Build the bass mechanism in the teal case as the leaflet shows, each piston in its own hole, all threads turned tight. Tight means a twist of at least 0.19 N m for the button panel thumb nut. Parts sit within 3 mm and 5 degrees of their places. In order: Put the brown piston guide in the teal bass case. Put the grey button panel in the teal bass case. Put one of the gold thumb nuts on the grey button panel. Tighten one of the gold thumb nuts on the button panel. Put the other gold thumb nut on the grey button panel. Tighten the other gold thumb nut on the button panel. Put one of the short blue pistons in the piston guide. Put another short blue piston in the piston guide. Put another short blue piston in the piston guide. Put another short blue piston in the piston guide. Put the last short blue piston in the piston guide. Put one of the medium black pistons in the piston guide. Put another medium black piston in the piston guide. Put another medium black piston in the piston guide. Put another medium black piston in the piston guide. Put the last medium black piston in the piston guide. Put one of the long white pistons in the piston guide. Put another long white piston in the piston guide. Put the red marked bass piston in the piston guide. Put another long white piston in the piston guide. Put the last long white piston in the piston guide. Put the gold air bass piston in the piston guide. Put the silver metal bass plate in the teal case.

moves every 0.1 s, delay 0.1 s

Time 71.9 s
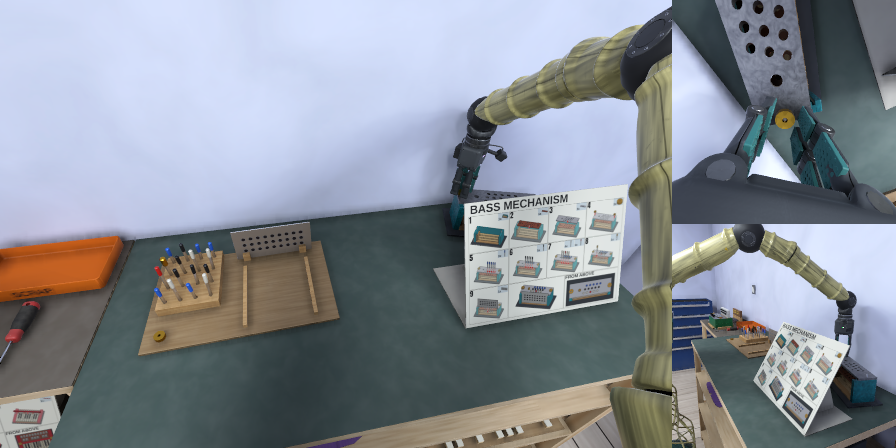C540 R598636456500600502457502410031e603522350 E495541

R499499499500448500500
R500500500500448500500
R500501500500449500500e519513497
R500501499500449501500
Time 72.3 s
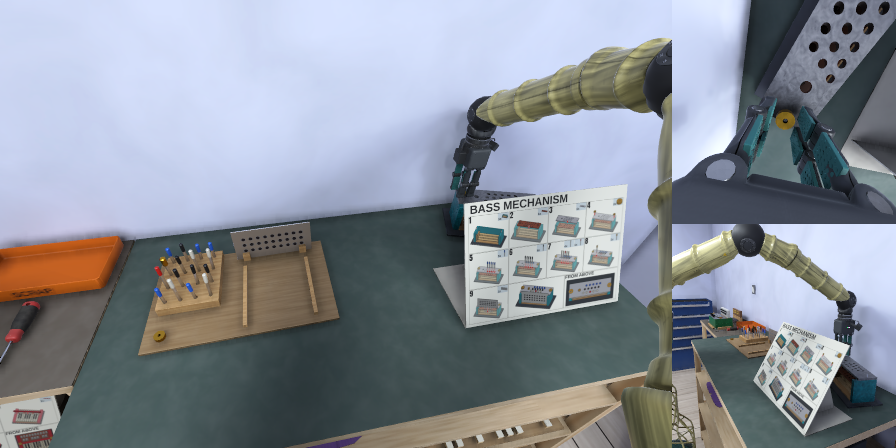C540 R598636456500600502534502406031e612527348 E495541

R500499499500448501500
R499499499500448500500e515512497
R499500500500448500500
R499500500500449500500
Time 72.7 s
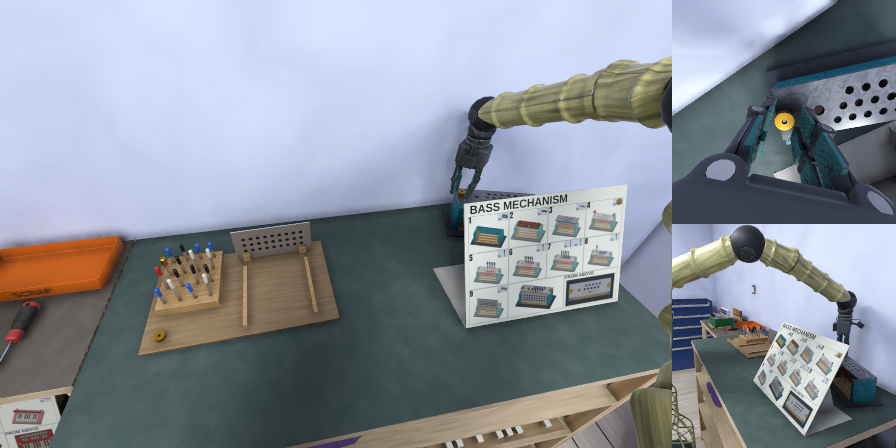C540 R598636456499600502591501459031e619533347 E495541

R500500500500449500500e512512497
R499500499500448500500
R500500499500448500500
R500499500500448500500e511512497
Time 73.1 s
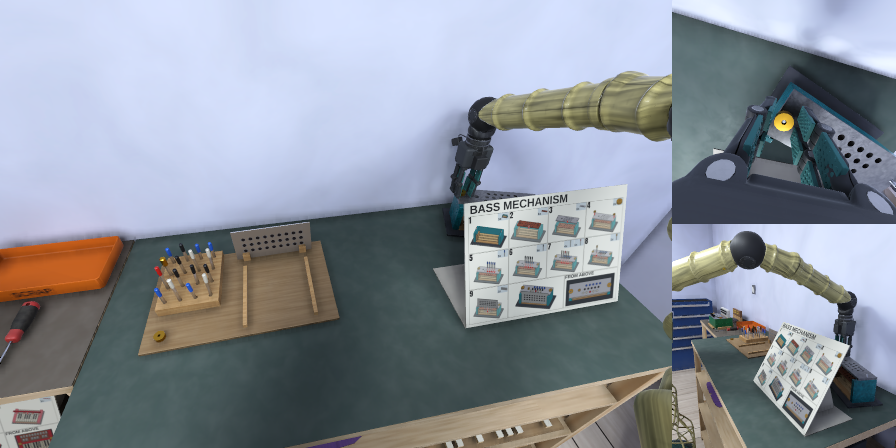C540 R598636456500600501594500535031e623537346 E495541

R499500499500448500500
R500500499500448501500
R499499500500449501500
R499500500500448500500e507511498
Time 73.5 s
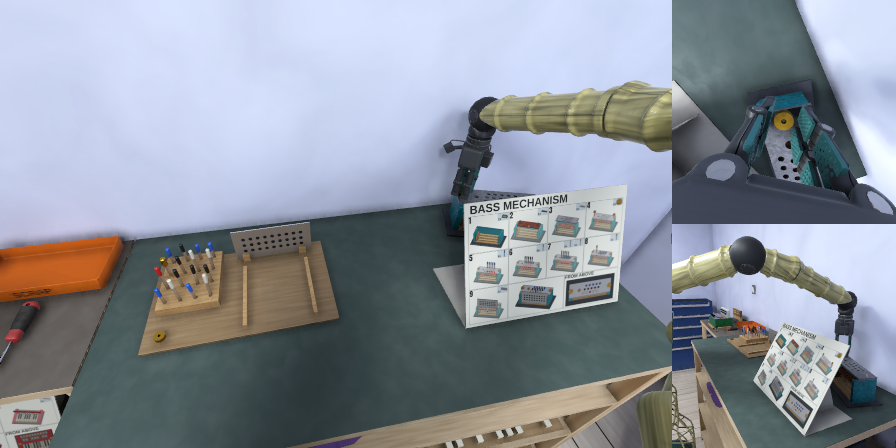C540 R598636456499600501540499591031e627542346 E495541

R499500500500449500500
R500499499500449500500
R499499499501448501500e508509498
R499500499500448501500
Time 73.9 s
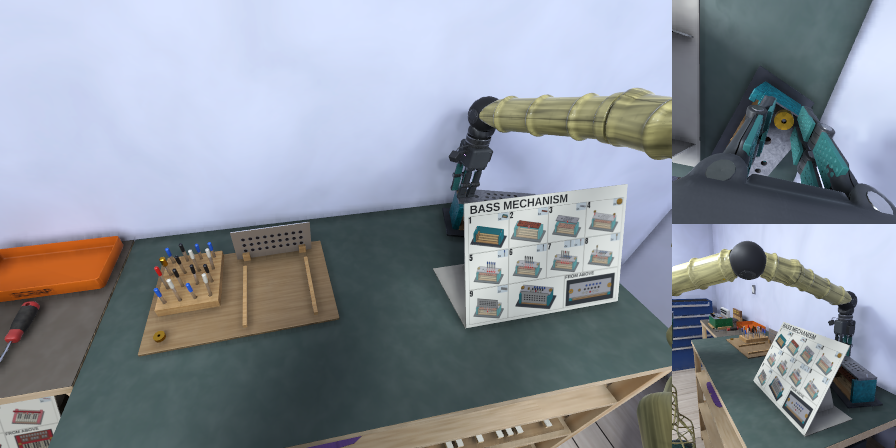C540 R598636456500600501463499593031e630546345 E495541

R500500500500448500500
R499500500500448500500e504508499
R499500499500449500500
R500499499500450500480
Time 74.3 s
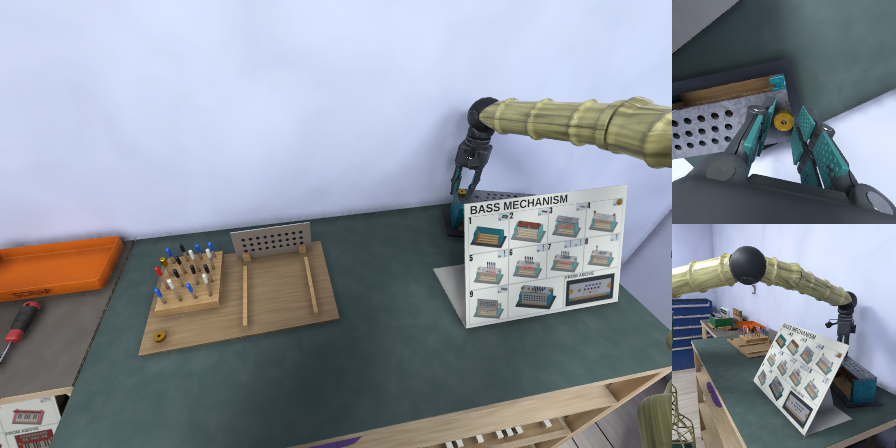C540 R598637456500600501408500540031e632549345 E495541

R499498500501459501500e505507499
R498499500500471501500
R500500500500484500500
hold
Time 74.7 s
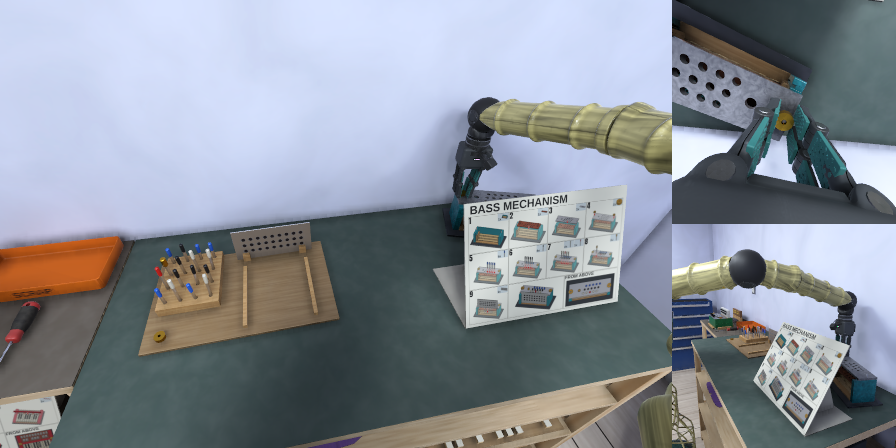C540 R598637456500600501400500494020e633551345 E495541

hold
hold
hold
R500500500500511500500
R500500500500524500500
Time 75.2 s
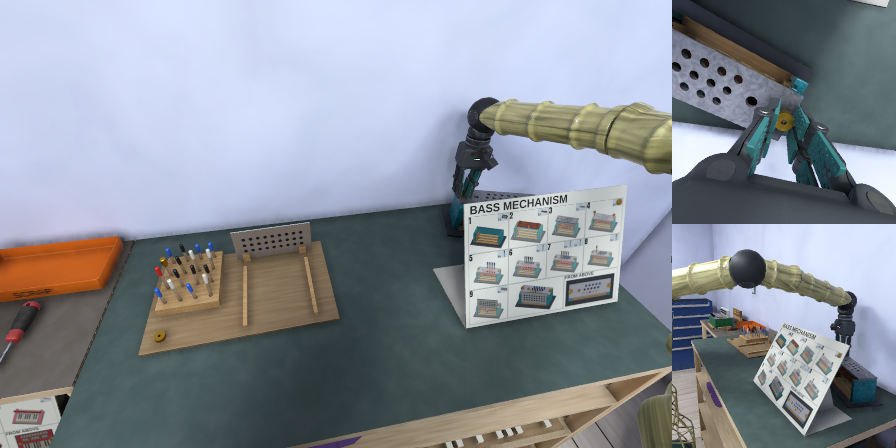C540 R598637456500600501400500500020e633551345 E495541

R499500500500537500500e498496500
R499499500500547499500
R499499500500551499500e497494500
R499499500500551499500
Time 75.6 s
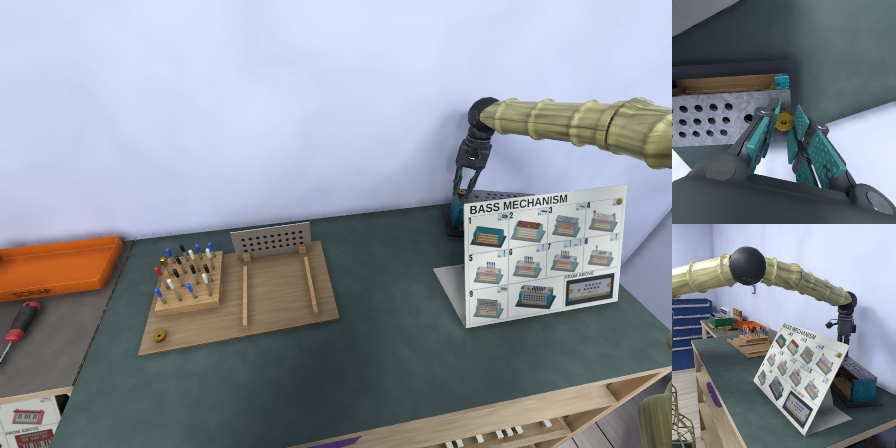C540 R598637456500600501421499562020e632549345 E495541

R500499500500552499500
R500499500500552499500e495492501
R499499500500552499500
R499499500500552500500
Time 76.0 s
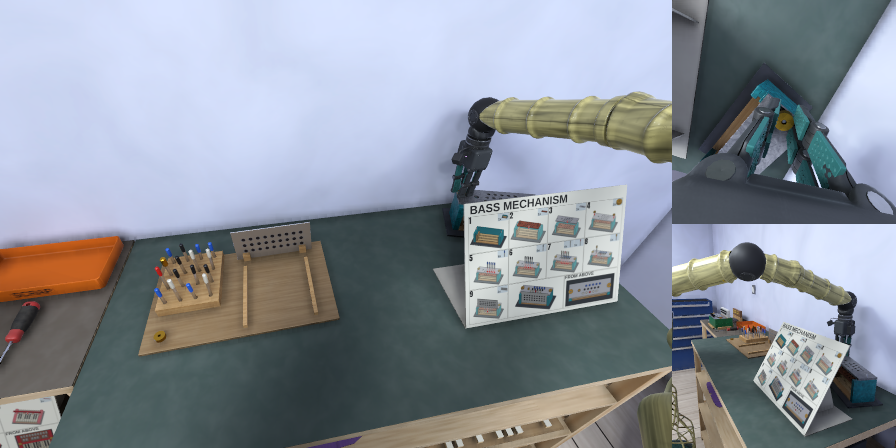C540 R598637456500600501488499599020e630545345 E495541

R499499500500552500500e495492501
R499499500500552499500
R499499500500551499500
R499499500500551500500e493491502
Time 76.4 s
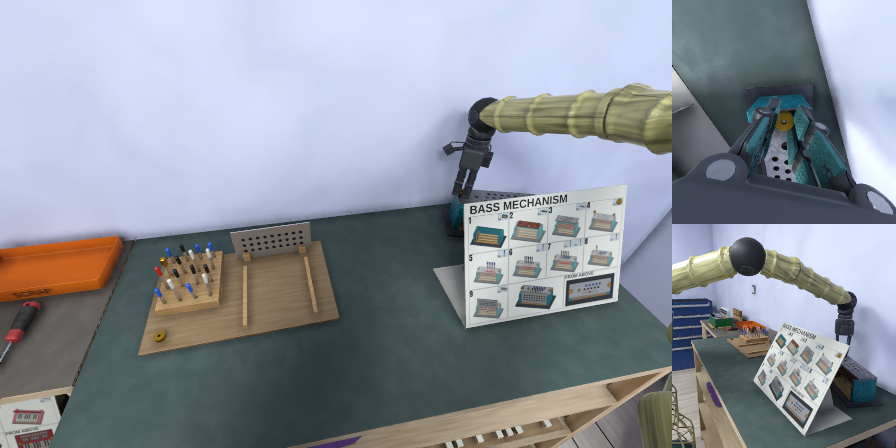C540 R598637456499600502555499584020e627542345 E495541

R499499500500552500500
R499499500500552500500e491490503
R499499500500552500500
R499498500500552500500e490490504
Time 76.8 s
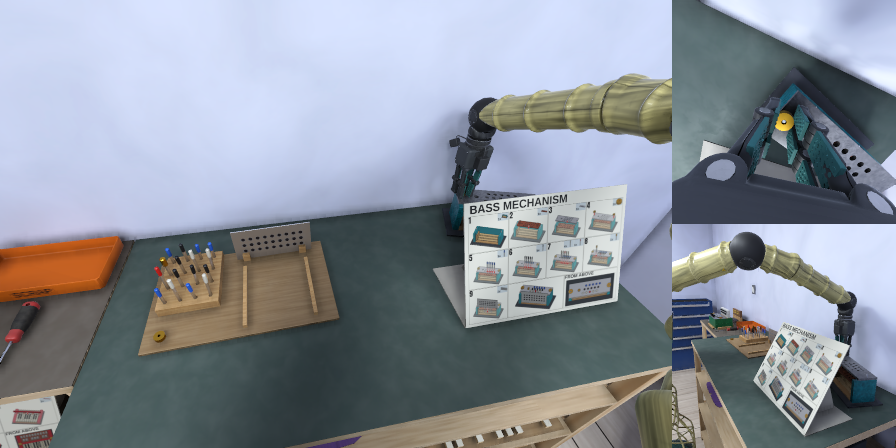C540 R598637456499600502599501510020e623536346 E495541

R499498500499551500500
R499498501500552500500e488490504
R499498501500552499500
R499498501500552499500
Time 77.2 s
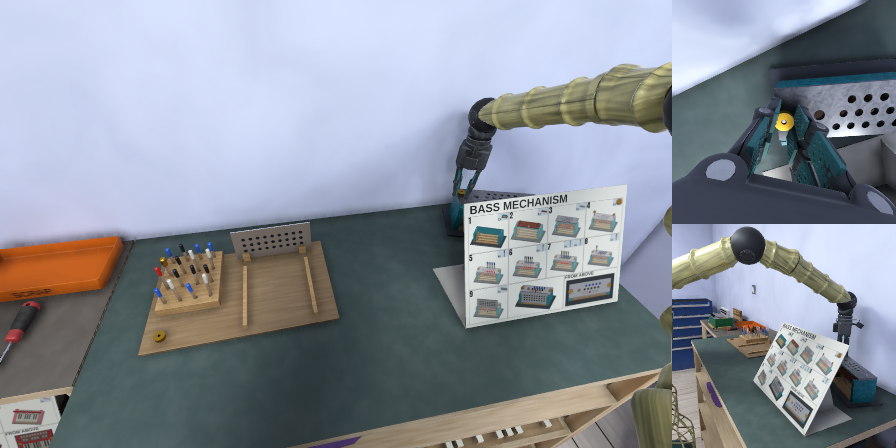C540 R598637456499600502577502437020e618532348 E495541

R499498501500552500500e485488503
R499498501500552500500
R499498501500551499500e484489503
R498498501500552499500
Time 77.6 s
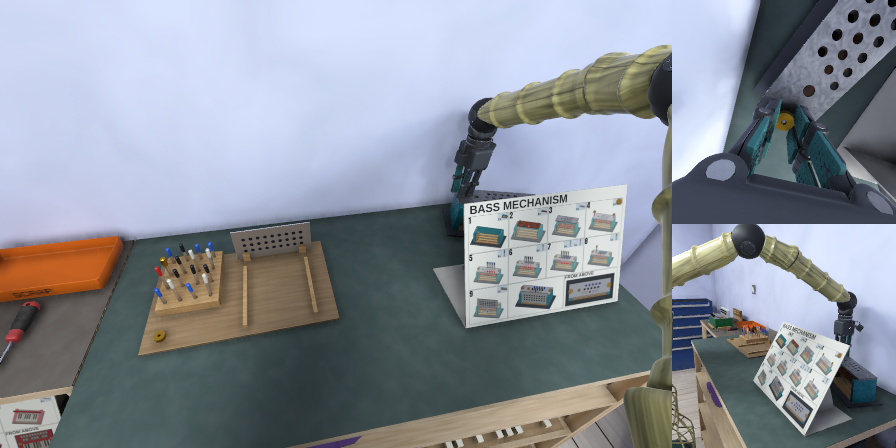C540 R598637456499600501509502400020e611527349 E495541

R498498501500552499500
R498498501500551500500e480490504
R498498501500551500500
R498498501500550499500e479491503
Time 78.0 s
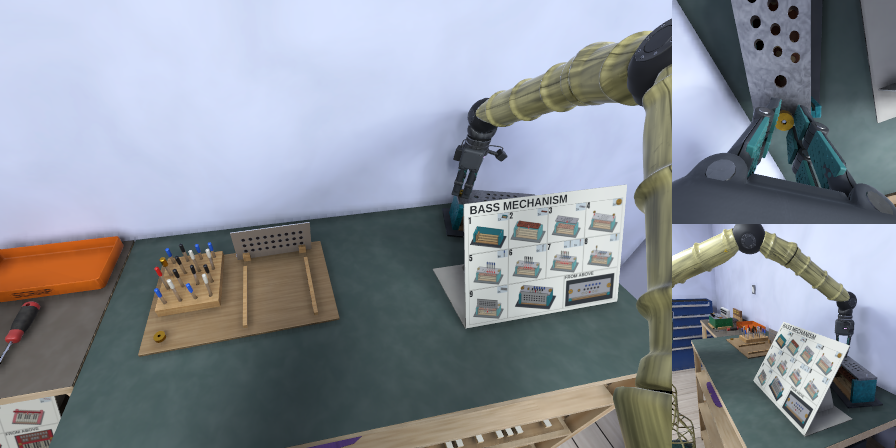C540 R598637456499600501436501423020e602522351 E495541

R498497501500541499500
R498497501501527499511
R498497501501504500500
R498498501500482500500
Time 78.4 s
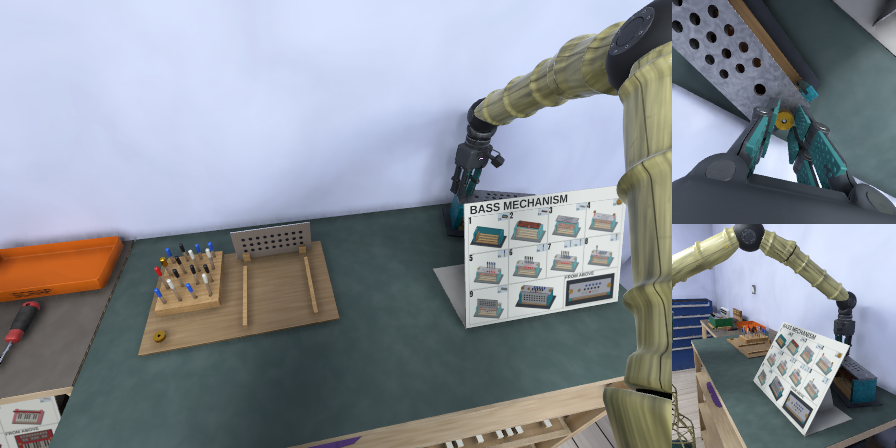C540 R598636456500600502412501453031e597520351 E495541

R501501499500465500500e517507497
R501501500500453500500
R500500499500448500500e523509495
R499499499500448500500
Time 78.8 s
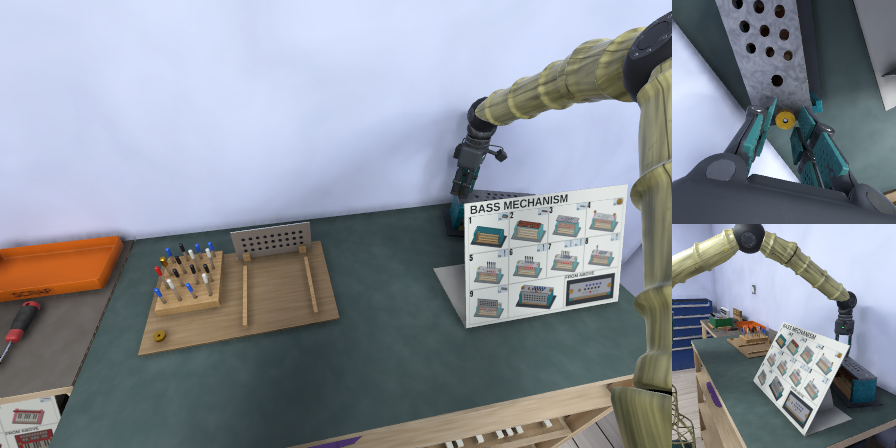C540 R598637456500600502458501409031e605523350 E495541

R500500499500449500500
R500500499500449500500e520512496
R499500500500448500500
R500500500500448501500
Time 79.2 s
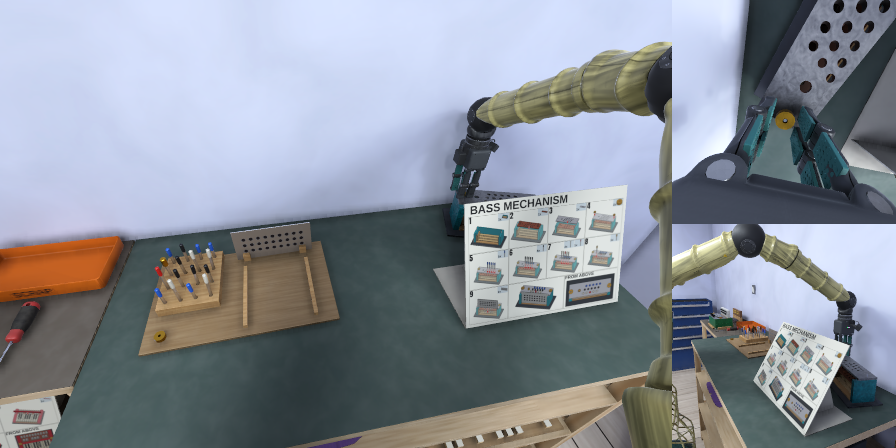C540 R598637456500600502525502403031e611527349 E495541

R499500499500449501500e517513496
R499500499500448500500
R500500499500449500500e514512497
R499499500500449500500
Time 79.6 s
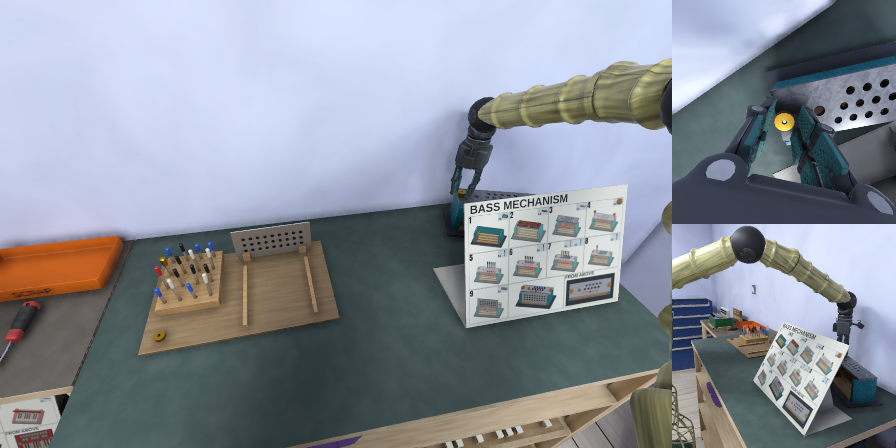C540 R598637456500600502591501458031e620533347 E495541

R500500500500448500500e512512497
R499500499500448500500
R500500499500448501500
R499499499500449501500e510512498
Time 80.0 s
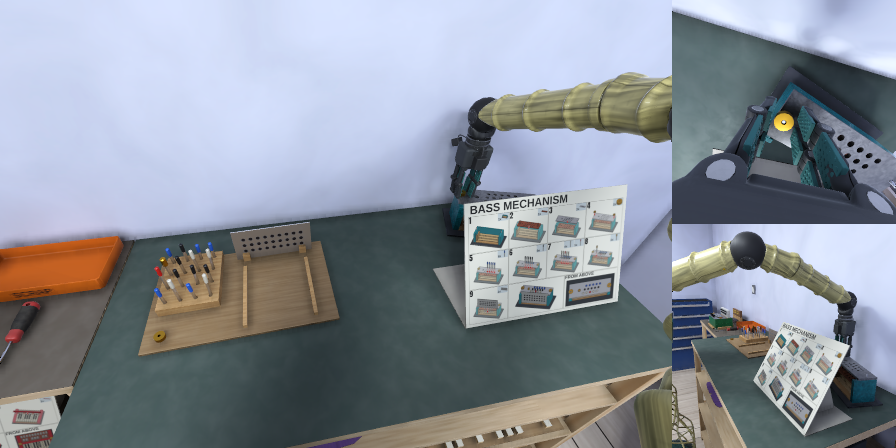C540 R598637456499600501593500536031e624538346 E495541

R499500500501449500500
R500500500501448500500
R499499499500448500500e508511499
R499499499500448500500
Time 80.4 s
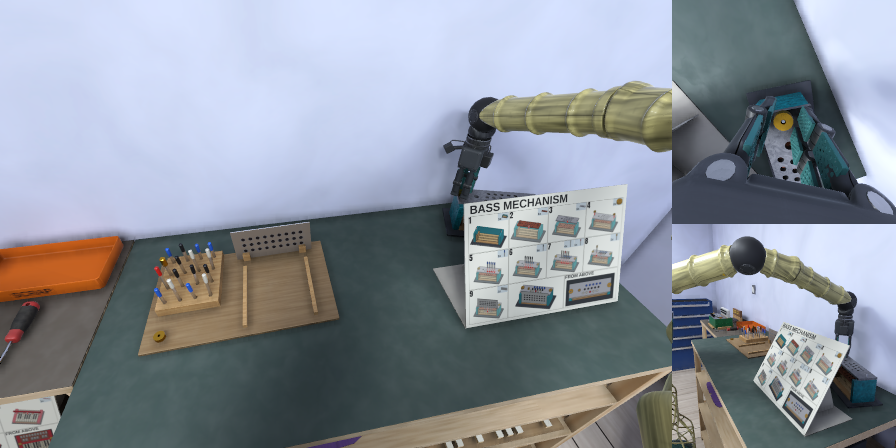C540 R598637456499600502549499587031e627541346 E495541

R500500500500449500500
R500500500500449500500e506510498
R499500500500448500500
R499500499500448500500
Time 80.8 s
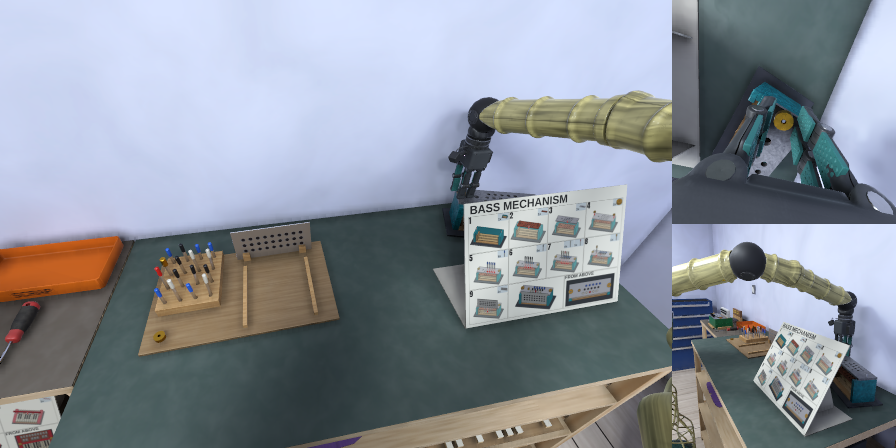C540 R598637456500600501473499596031e630546345 E495541

R499499499500448501500e505508499
R500499499500448501500
R500500500500449500500e505509498
R499500500500450500480
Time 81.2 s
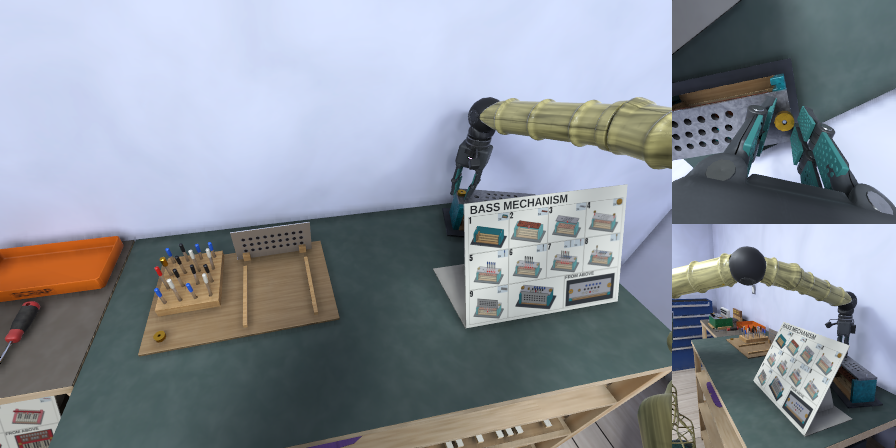C540 R598637456500600501408500539031e632550345 E495541

R499500500500459500500
R499499500500471500500
R500499499500485500500
R500499499500495500500
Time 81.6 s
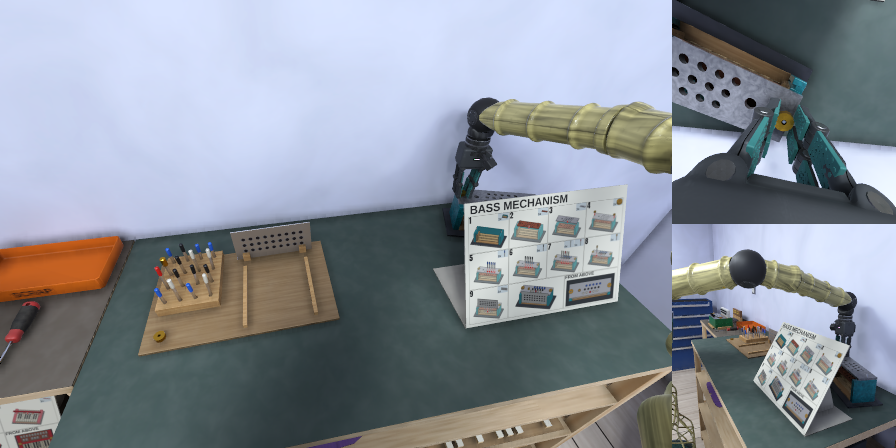C540 R598637456500600501400500495021e633551345 E495541

hold
hold
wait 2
R499499500500511500500
R499499500500524500500e500499499
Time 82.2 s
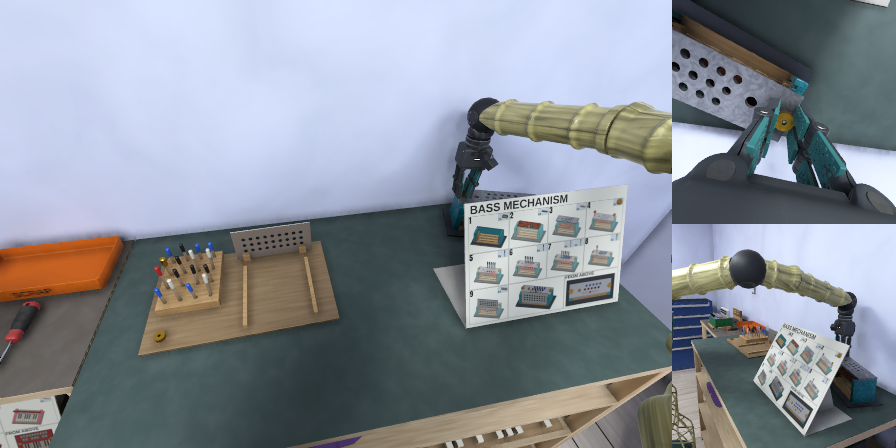C540 R598637456500600501400500500021e632551345 E495541

R499499500500537500500
R500499499500547500500e498494500
R500498499500551499500
R499498500500551499500e496493501
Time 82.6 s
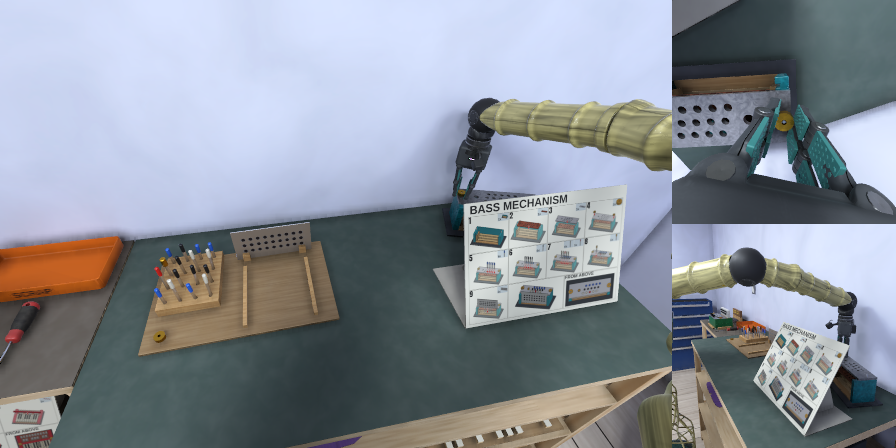C540 R598637456499600501422499562021e632549345 E495541

R499498500500551499500
R499498500500552499500
R499498500500552499500e495492501
R499498500500552499500
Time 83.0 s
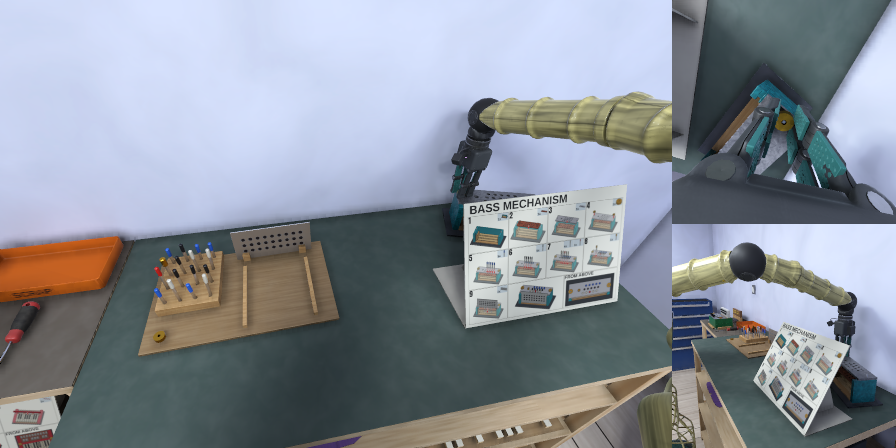C540 R598637456499600501479498598020e630546345 E495541

R500498500500552500500
R499498500500552500500e494491501
R499498500500552499500
R499498500499551499500e492491502
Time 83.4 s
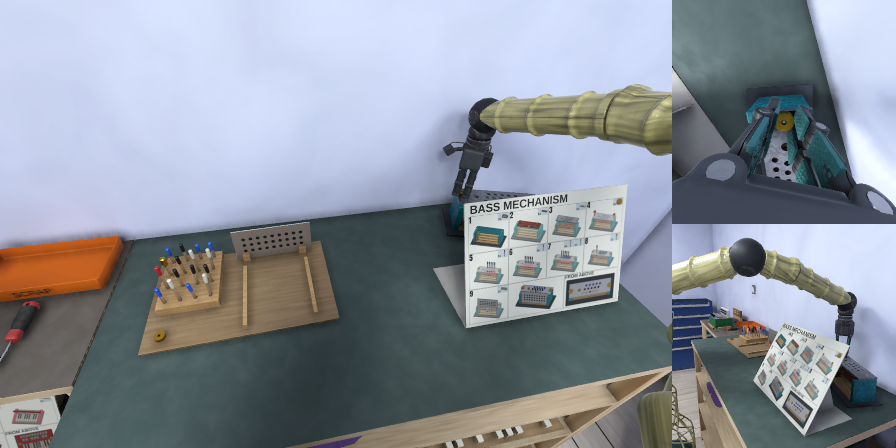C540 R598637456499600502563499578020e627541346 E495541

R499498500500552500500
R499498500500551500500
R499498500500552500500e491490503
R499498500500552499500
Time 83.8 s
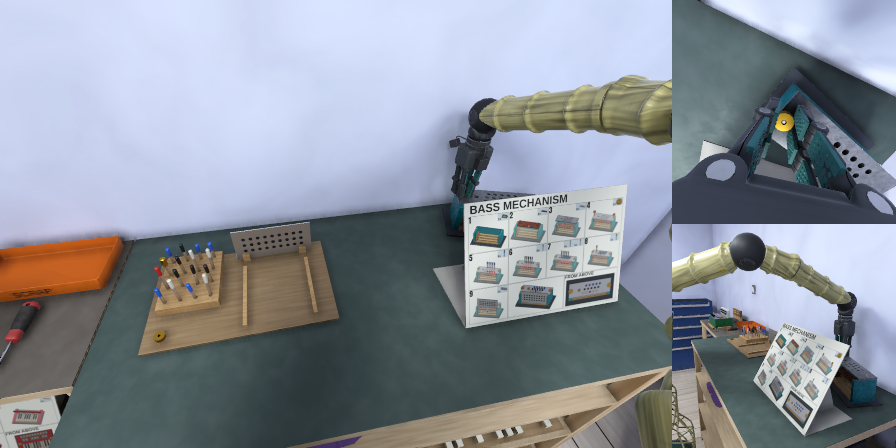C540 R598637456499600502599501510020e623537346 E495541

R499498500500552499500e489489503
R499498500500552500500
R499497500500552500500
R499497501500551500500e486488503
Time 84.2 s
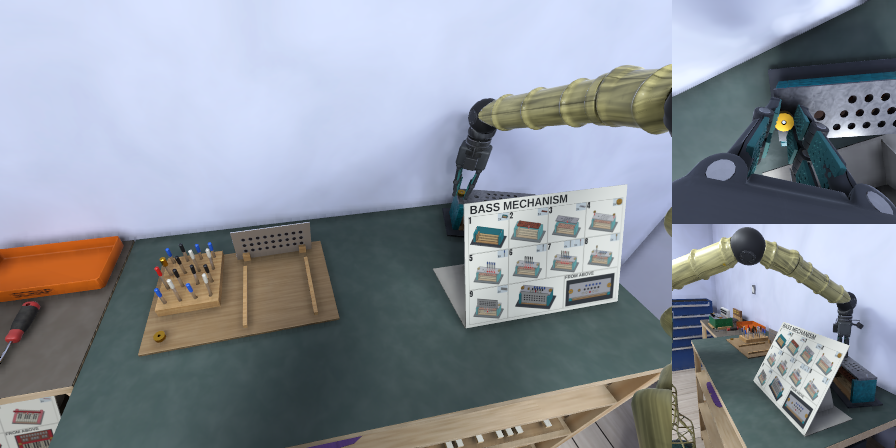C540 R598637456499600502583502444020e620533347 E495541

R499497501500551499500
R499497501500552499500e484488503
R498497501500552500500
R498497501500552500500
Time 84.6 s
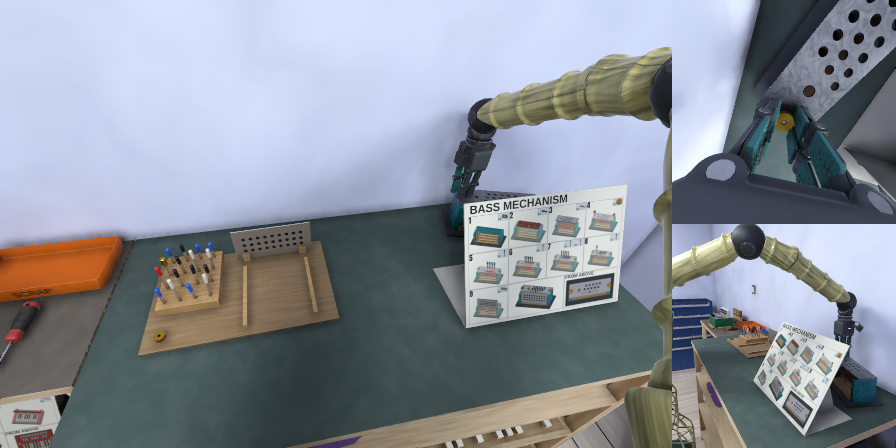C540 R598637456500600502519502402020e613528348 E495541

R498497501500552499500e481489504
R498497501500552499500
R498497501501552500500
R498497501501549500500e480491505
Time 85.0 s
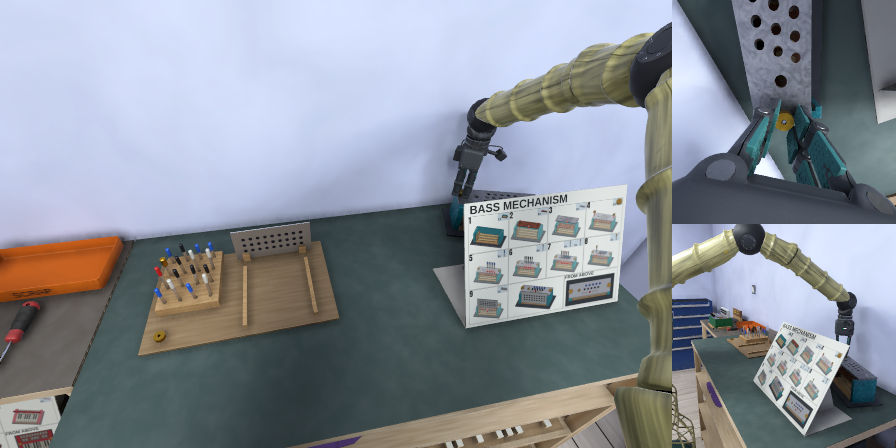C540 R598637456500600501444501417021e605524350 E495541

R498498501500534499500
R498498501500518500500
R499500500500491501500
hold
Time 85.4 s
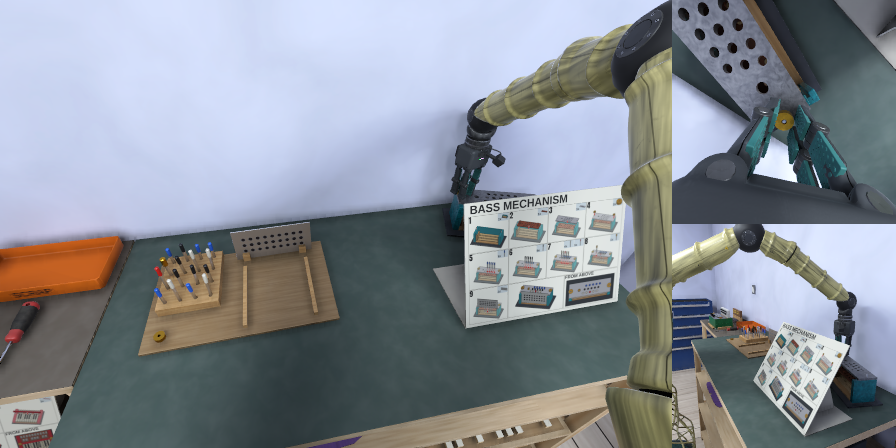C540 R598637456500600501420501441022e600522351 E495541

hold
R499500500
hold
R499499500500500500500
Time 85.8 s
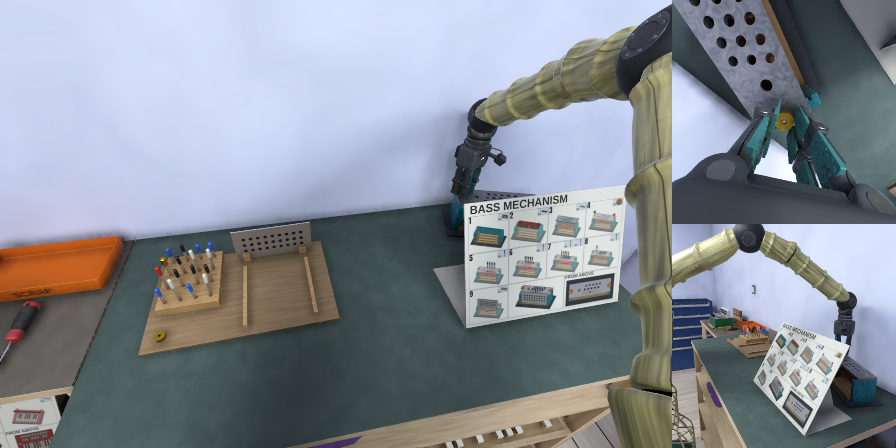C540 R598637456500600501422500437021e600522351 E495541

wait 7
R499499500500500500515
hold
hold
R500500499
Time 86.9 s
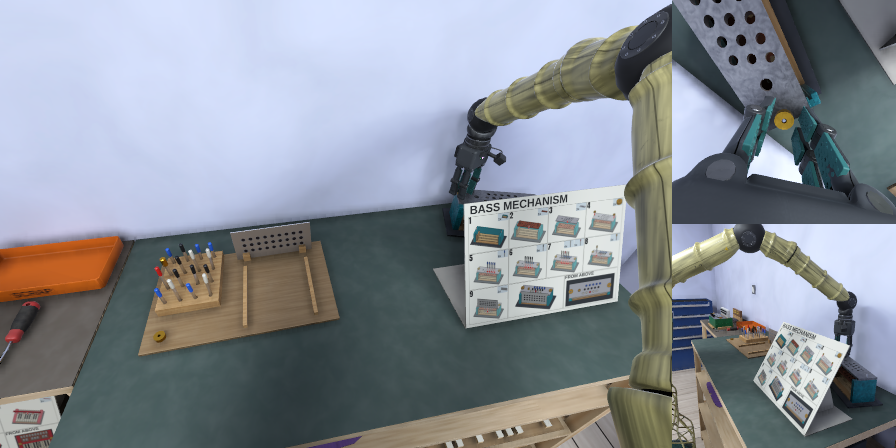C540 R598637456500600501422500437036e600522351 E495541

hold
hold
hold
R498492499501499500500
R496484498501498500500
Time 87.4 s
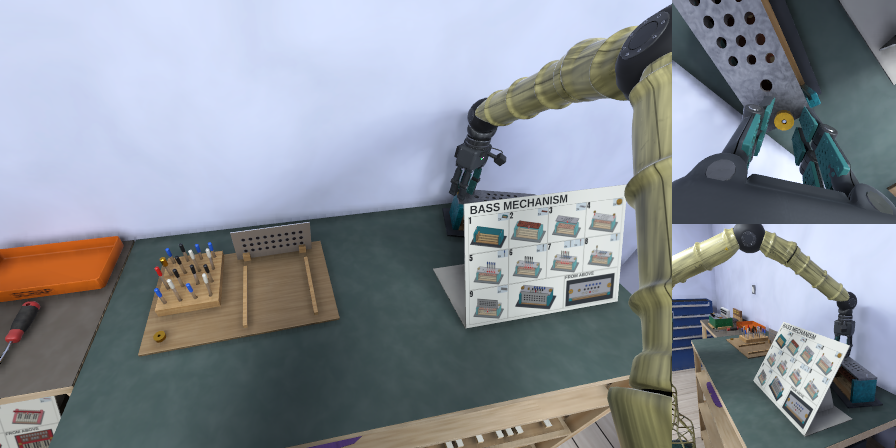C540 R598637456500600501422500437036e601521350 E495541

R487479493500495500500
R475479486500490500500
R462484480500484499500e494475488
R452492474500480499500e492477489
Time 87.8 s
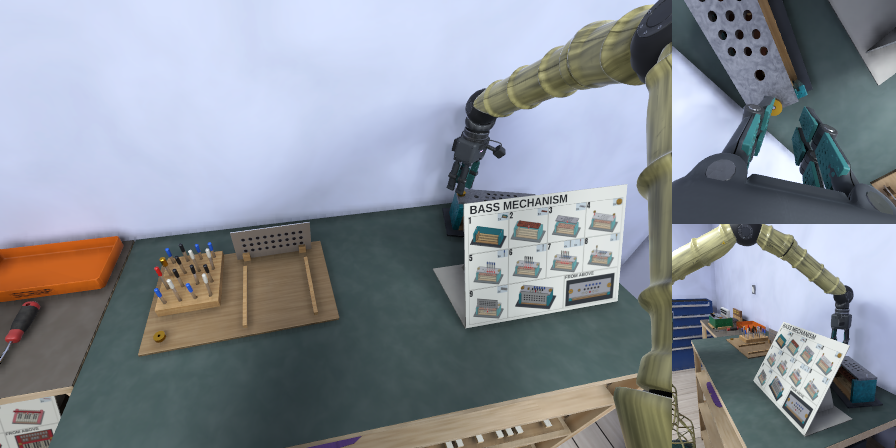C540 R593630453499600502428501431036e599514347 E495541

R446498471500477500500e490480491
R445501471499477500500e488483493
R445502471499477500500e487485495
R444503470499477501500e487487496
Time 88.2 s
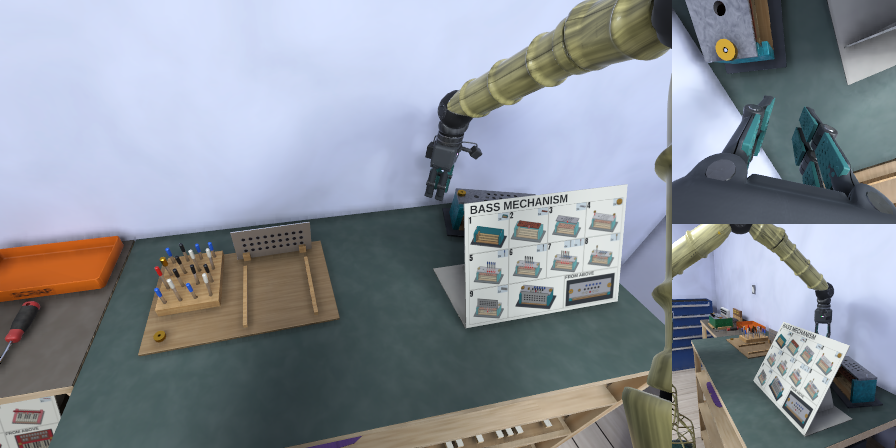C540 R571628441500600502454502411036e595505343 E495541

R443502470500476501500e486489496
R445502471500477500500e485491497
R445502471499477500500e483492499
R445502471499477500500e483493500
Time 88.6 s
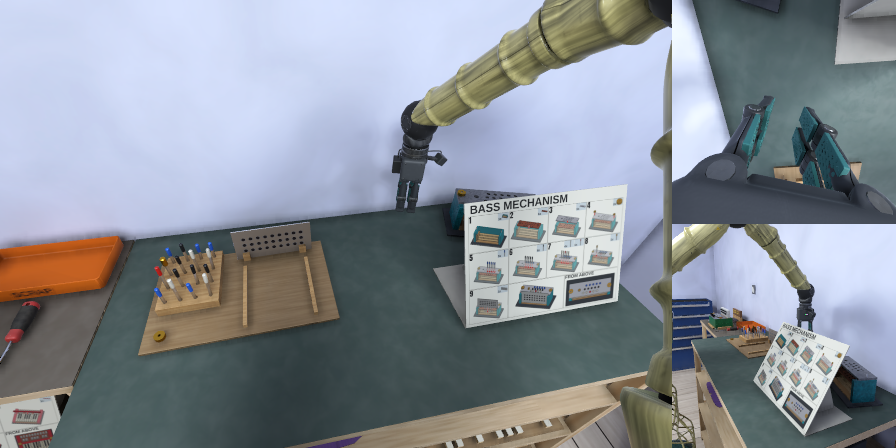C540 R543629426500600503493503400036e586498341 E495541

R445502470499477501500e482495501
R445502470499477501500e480496501
R445502471500477500500e479497502
R444502471500477500500e478499503
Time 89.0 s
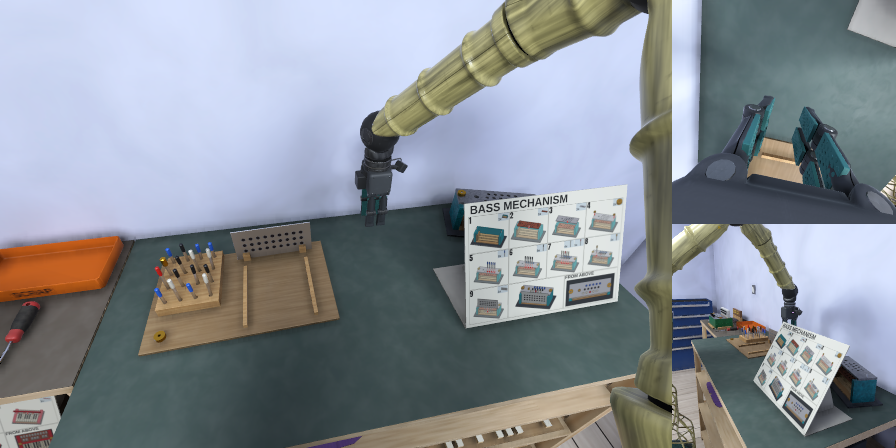C540 R519630412500600502529502404036e576496341 E495541

R445502471499476500500e476500504
R446502471499476501500e475501504
R445502470500477501500e474502504
R445503470500477500500e473504505
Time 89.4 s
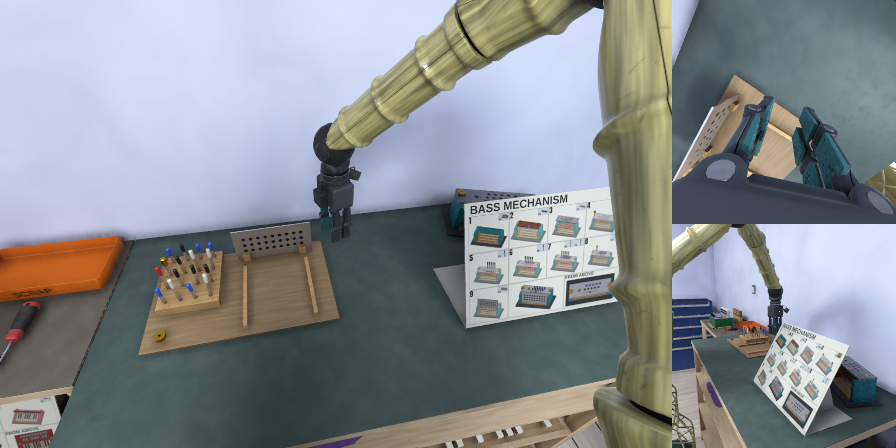C540 R495632399500600502561501421036e564496343 E495541

R445503471500477500500e471505505
R445503471499477500500e470506505
R445502470499477500500e470508505
R445502471500477501500e469509504
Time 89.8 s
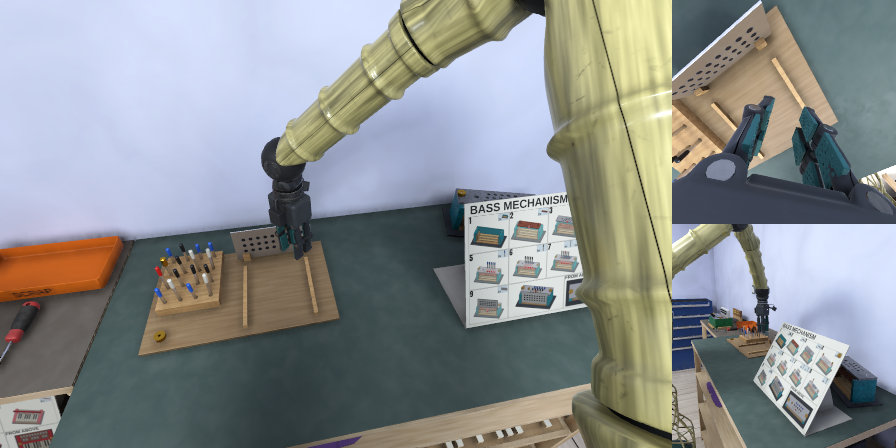C540 R471633385501600502585500447036e550498344 E495541

R445502470500477501500e467510504
R445502470499477500500e467511503
R445502471499477500500e465513503
R445503471500477501500e465515502
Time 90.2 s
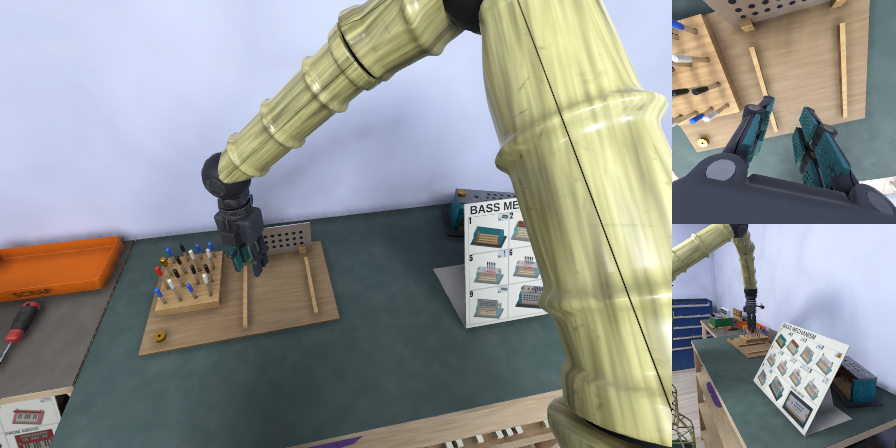C540 R450634373501600502597500476036e539502345 E495541

R445502470500477501500e464515501
R445503470500477500500e462517500
R446504471500477500500e461519499
R447508471499477500500e461522499
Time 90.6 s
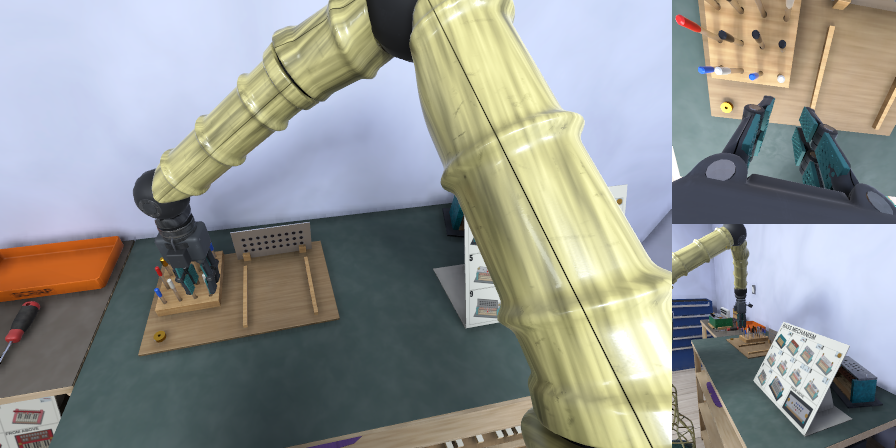C540 R423635359501600502599499515036e518511345 E495541

R453516474499480501500e462525499
R460526478500483501500e464527499
R472533484500488501500e470528500
R483534490500493501500e479526502
